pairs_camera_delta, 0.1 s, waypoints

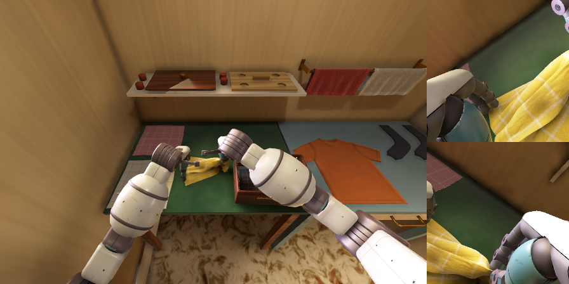R 49 79 757, 0 69 73, -1 -73 69, 0, tips 22 54 150, 30 70 153, 6 67 152. L -137 123 807, -1 69 72, -1 72 -69, 102, tips 21 3 153, 29 -119 154, 6 -119 155. Base. Head 0 46. Camera 683, 0 -70 -72

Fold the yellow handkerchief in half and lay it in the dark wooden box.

R: position x=+0 y=+0 z=+0 thumb thumb_x=+2 thumb_y=+15 thumb_z=-6 index index_x=+0 index_y=-13 index_z=-5 middle middle_x=+0 middle_y=-2 middle_z=-1 | L: position x=-2 y=-1 z=-1 rotation rx=-5.4 ry=-0.1 rz=-0.1 grip=-1 thumb thumb_x=+0 thumb_y=+0 thumb_z=+0 index index_x=+0 index_y=+0 index_z=+1 middle middle_x=+0 middle_y=+1 middle_z=+0 | base forward=+1 left=+0 turn_left=+0.0 | head pan=-0.2 tilt=+0.0
